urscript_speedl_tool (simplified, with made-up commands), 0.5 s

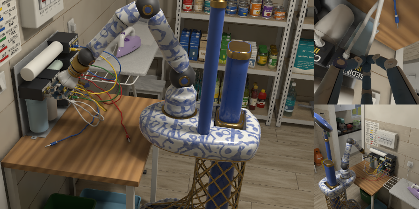R -410 851 1603, -60 79 11, -17 0 -99, 0, tips 0 -8 145, 7 3 145, -3 2 142. Base. Camera 1075, 2 48 88, 100 -4 0

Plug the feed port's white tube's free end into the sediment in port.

speedl(in_tool([0.006, 0.001, -0.012, 0.00, 0.00, 0.00]), a=5)
rq_move(204)
set_thumb([0.000, -0.052, 0.022])
set_index([0.067, 0.041, 0.036])
set_middle([-0.057, 0.033, 0.031])
set_base([0.000, 0.000, 0.000])
